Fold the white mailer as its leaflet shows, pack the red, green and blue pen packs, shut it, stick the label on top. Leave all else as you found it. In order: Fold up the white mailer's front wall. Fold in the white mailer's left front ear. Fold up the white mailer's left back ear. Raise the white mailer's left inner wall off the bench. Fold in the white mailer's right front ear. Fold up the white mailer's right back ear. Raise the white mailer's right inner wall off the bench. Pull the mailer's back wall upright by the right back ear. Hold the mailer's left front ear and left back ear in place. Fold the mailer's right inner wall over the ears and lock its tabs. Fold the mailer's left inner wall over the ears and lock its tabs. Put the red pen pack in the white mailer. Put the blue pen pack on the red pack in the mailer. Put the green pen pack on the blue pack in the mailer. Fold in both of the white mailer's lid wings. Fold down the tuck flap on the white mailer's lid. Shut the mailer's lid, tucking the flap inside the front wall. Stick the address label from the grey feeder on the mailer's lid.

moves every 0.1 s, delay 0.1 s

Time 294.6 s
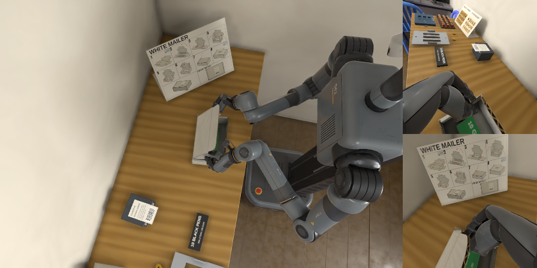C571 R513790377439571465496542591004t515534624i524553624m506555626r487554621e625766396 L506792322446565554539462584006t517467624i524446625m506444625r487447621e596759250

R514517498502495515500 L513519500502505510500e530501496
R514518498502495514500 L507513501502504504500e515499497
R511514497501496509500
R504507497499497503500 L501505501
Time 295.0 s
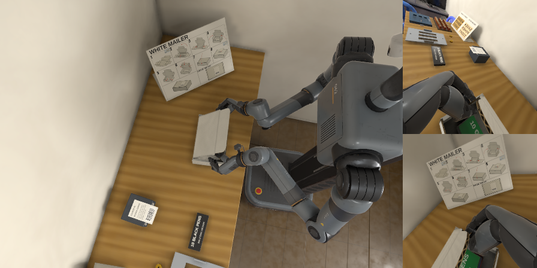C571 R519796377426558466483533593004t517535624i524554624m506555626r487552621e640764401 L510796322439557556546468583006t515467624i524446625m506443625r487445622e608760249

hold
R500503498 Lt506482495m500506498r500504498
hold
R499500500500500500500
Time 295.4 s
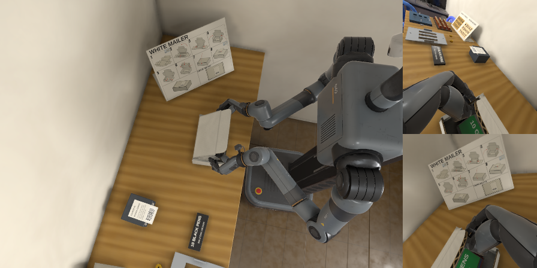C571 R519797376425557466482532593004t518534624i524555625m506555626r487552620e642764401 L510797322439556556546468583006t515467624i524446625m506443626r487445622e608760249

hold
hold
Li499507497r500502499
hold
R499500500500500500500
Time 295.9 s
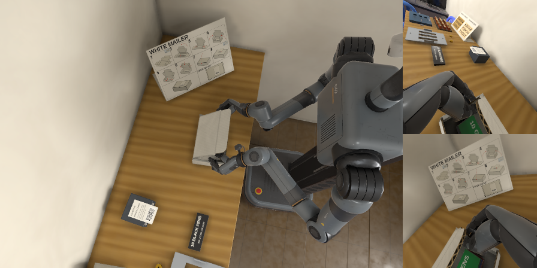C571 R519796377424557468483531594003t518535624i524555625m506555626r487552620e642764400 L510796322439556556546468583006t516467624i524446625m506444626r487446621e608760249

hold
Ri500495498m500490495
Lt506482494
R500501499498498499500t501509498i500497499m500494497 L500504501501502498500
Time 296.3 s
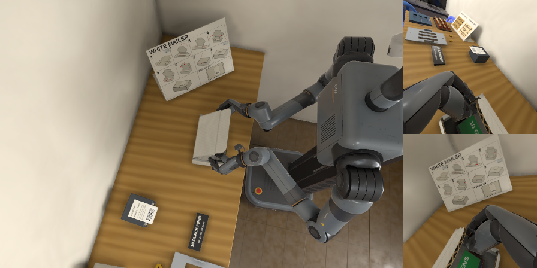C571 R519796377424557470484529594002t518536624i524554624m506555625r487552620e642764400 L510796322439556556546468583005t516467624i524446625m506444625r487445621e608760249

R500502498496497499500t500502500i500499500m500499500 L501504501498499498500e503503508
R500503498495496499500t500499500i500501500m500501500r500501500 L501503502496496498500e505506516
R500503499497497499500i500502500m500502500r500502500 L501503502496495498500e505507518
R500503500t501500499i500502500m500502500r500503500 L500503502495495499500
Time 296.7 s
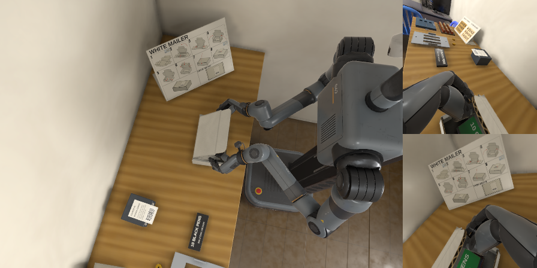C571 R519796376425556466482533593007t517532624i524556624m506556626r487552620e642764401 L510797322436559549541472587001t517463623i524446625m506445625r487446621e609762253

R500502500t501499499i500503500m500503500r500503500 L500502502494495499500
R499502500500500500500t500494499i501510500m500510499r499509500 L500502502495496499500
R499501501501501500500t499487500i502517500m500515499r499515500
Rt499484500i502521500m500520499r498520501
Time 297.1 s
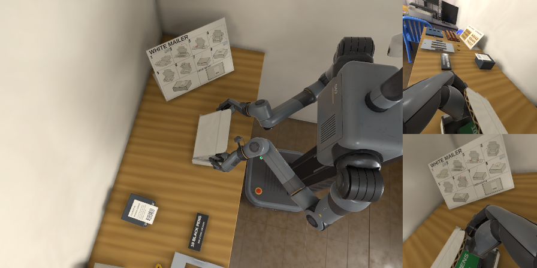C571 R519797376425557466482532593023t518526623i525566624m506566625r486562620e642764401 L511797322432562540534479592000t517462623i524446625m506445625r487446621e609764260

Rt499483500i502517500m500518500r498522500
R504497501i501510500r499514500
R513491500t500495500m500505500r499508500
R521486499r500502500 Lt504487496i499508497m500505497r500503499
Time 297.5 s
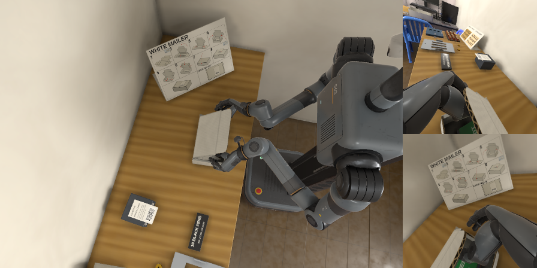C571 R521796377425557466482532593055t517511623i527582624m506583624r484582621e643763401 L511797322432562540534479591000t517462623i524446625m506445625r487446621e609764260

R525484498
R525485507t500497500i500503500m500502500r500503500e524490508
R524487529t500492500i501508500m500508500r499508500e527484521
R518488541503496498500t500486500i501513500m500513500r499513500e521482532
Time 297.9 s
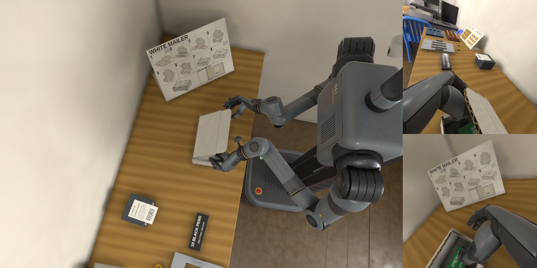C571 R531789379425557466482532593059t517509623i527584625m506584624r484585621e653760402 L510797322432562540535479591000t517462623i524447625m506446625r487446621e609764260

R503484530511485491500t500483500i502516500m500517500r499512500e497487541
R490480515518475486500t500484498i501512500m500516500r499516500e472491546
R484479508521472484500e459491547
R485479507521472483500i500504499r499506500e454488544
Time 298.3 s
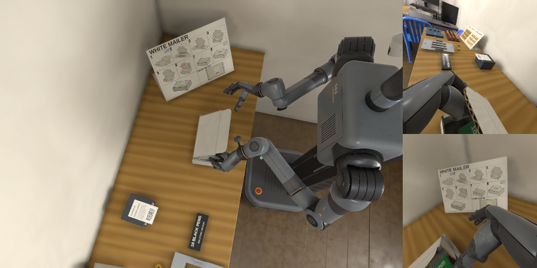C571 R533782390444573461462519591096t517490623i529603625m506604625r482603621e653754419 L511797322432562540534479591000t518462623i524446625m506446625r487447621e609764260

R486478507521471483500r500502500
R486479507520471483500
R485480506520471483500 Lt503487496i499507497r500503499
R485479505520471483500
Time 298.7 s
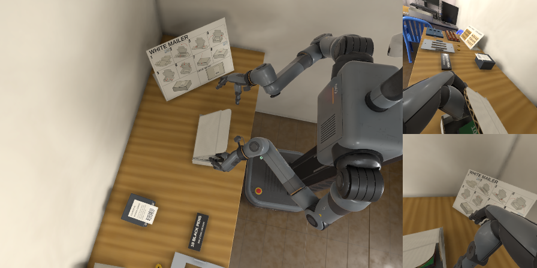C571 R528774393480594471430507571096t517487622i529605624m506607625r482607621e633748436 L511797322432562540534479591000t518462623i524446625m506446625r487446621e609764260

R486480505521471484500
R487483500518470487500
R487489490510467495500e477479512
R488494482502464501500
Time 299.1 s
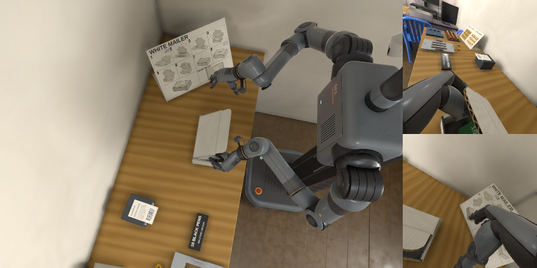C571 R523766394507600497407508536096t517487622i529606624m506607625r482607621e612739444 L510797322432562540534479591000t517462623i524447624m506446625r487447621e609764260

R489496479499462503500
R488496478498462503500
R487496478498463503500
R487497478498463503500
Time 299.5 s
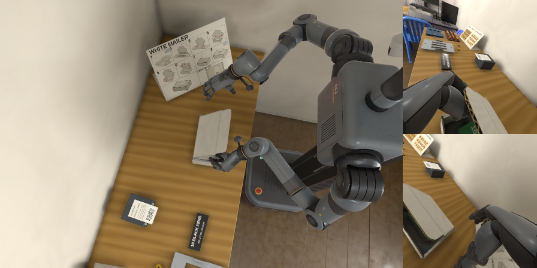C571 R518764386505600501402505480096t517487622i529606624m506607625r482607621e608732448 L511797322432562540535479591000t517462623i524446625m506446625r487447621e609764260

R487497478498462503500
R491499478497463502500
R500506475494464497500
R508512471492465492500
